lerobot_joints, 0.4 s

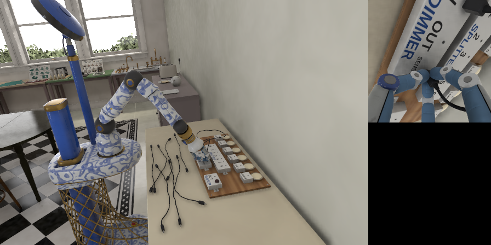R joints 26 37 3 109 61 13 -82, 591 -173 60, 51 2 -86, 86 -1 51, 6, tips 0 -9 145, 11 3 145, -12 4 145. Torso joints 567. Base. Camera 347 -1290 750, 12 92 -38, 98 -16 -9
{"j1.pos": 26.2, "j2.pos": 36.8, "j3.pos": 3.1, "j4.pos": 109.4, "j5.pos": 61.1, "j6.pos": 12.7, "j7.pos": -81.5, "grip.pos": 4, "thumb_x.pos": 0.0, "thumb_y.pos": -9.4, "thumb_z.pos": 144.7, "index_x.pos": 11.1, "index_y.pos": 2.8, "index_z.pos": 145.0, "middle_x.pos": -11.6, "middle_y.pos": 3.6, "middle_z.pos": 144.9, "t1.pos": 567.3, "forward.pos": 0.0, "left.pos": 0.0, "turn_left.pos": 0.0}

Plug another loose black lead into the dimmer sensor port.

{"j1.pos": 28.0, "j2.pos": 38.1, "j3.pos": 5.3, "j4.pos": 109.3, "j5.pos": 62.3, "j6.pos": 11.2, "j7.pos": -83.5, "grip.pos": 0, "thumb_x.pos": 0.0, "thumb_y.pos": -5.5, "thumb_z.pos": 142.7, "index_x.pos": -8.9, "index_y.pos": -2.2, "index_z.pos": 133.0, "middle_x.pos": 8.4, "middle_y.pos": -2.4, "middle_z.pos": 132.9, "t1.pos": 567.2, "forward.pos": 0.1, "left.pos": 0.0, "turn_left.pos": 0.0}
